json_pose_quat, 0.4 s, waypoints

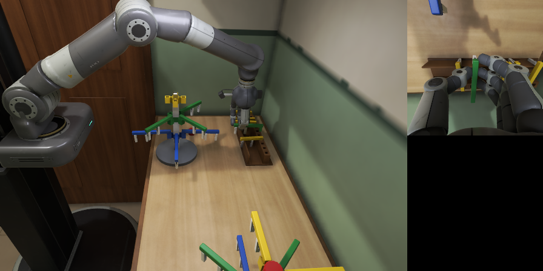R 741 168 120, 3 6 -100, 2 100 6, 7, tips 0 -16 175, 30 14 178, 0 14 178, -30 14 178. Base. Camera 514 -698 675, 7 81 -58, 100 -6 4
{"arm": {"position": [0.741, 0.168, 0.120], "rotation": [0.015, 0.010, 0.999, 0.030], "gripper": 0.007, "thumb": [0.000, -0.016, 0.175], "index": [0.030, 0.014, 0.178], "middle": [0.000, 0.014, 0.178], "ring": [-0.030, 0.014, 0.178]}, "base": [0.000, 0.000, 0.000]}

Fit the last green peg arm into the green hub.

{"arm": {"position": [0.741, 0.168, 0.138], "rotation": [0.014, 0.010, 0.999, 0.029], "gripper": 0.000, "thumb": [0.000, -0.004, 0.170], "index": [0.030, 0.008, 0.176], "middle": [0.000, 0.007, 0.175], "ring": [-0.030, 0.008, 0.176]}}
